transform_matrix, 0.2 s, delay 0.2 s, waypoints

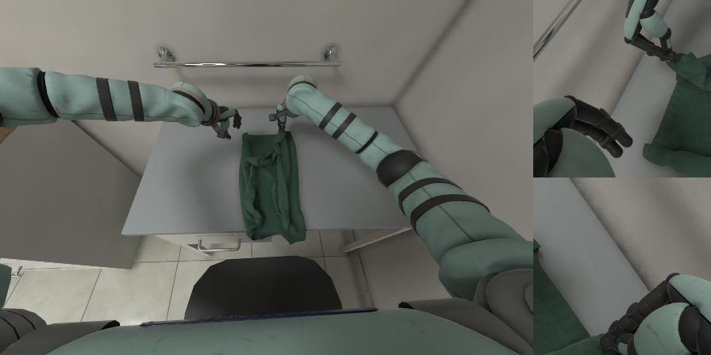R 622 -86 269, -5 -1 -100, 98 20 -5, 0, tips 11 43 102, 17 36 103, 2 42 107. L 562 80 314, 8 -5 -100, -86 50 -9, 36, tips 13 -15 104, 18 -64 105, 4 -64 105. Base. Head -3 52. Camera 139 -4 732, 50 -3 -86, -5 -100 1
right matrix: -0.196 0.979 -0.051 0.622 0.981 0.196 -0.007 -0.086 0.003 -0.052 -0.999 0.269; gripper: 0.000; thumb: 0.011 0.043 0.102; index: 0.017 0.036 0.103; middle: 0.002 0.042 0.107
left matrix: -0.503 -0.861 0.076 0.562 -0.864 0.500 -0.048 0.080 0.003 -0.090 -0.996 0.314; gripper: 0.036; thumb: 0.013 -0.015 0.104; index: 0.018 -0.064 0.105; middle: 0.004 -0.064 0.105
base: 0.000 0.000 0.000
head: -0.052 0.900

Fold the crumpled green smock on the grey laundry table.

right matrix: -0.179 0.981 -0.079 0.635 0.984 0.178 -0.014 -0.084 0.001 -0.080 -0.997 0.257; thumb: 0.016 0.062 0.090; index: 0.016 0.023 0.095; middle: 0.005 0.028 0.100
left matrix: -0.501 -0.862 0.074 0.562 -0.865 0.499 -0.045 0.080 0.001 -0.087 -0.996 0.314; middle: 0.004 -0.063 0.105
